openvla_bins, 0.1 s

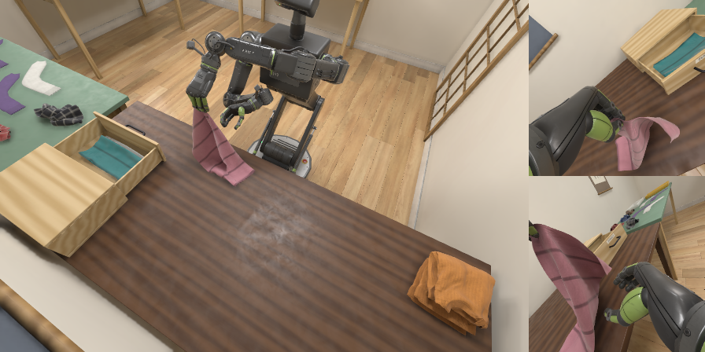R -161 -237 1090, -34 92 -21, -94 -31 16, 50, tips 15 14 124, 21 79 125, 4 79 125, -12 79 121, -28 82 110. L -242 -256 876, -8 61 79, 53 -65 55, 0, tips 14 -40 121, 21 -47 125, 4 -44 124, -13 -46 122, -27 -48 109. Base. Camera 886, 5 -56 -83

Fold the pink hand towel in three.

121 127 128 124 132 137 133 128 128 128 128 128 128 128 128 128 128 128 128 128 128 128 128 128 128 130 124 121 0 128 128 128 128 128 128 128 128 128 128 128 128 128 128 128 128 128 128
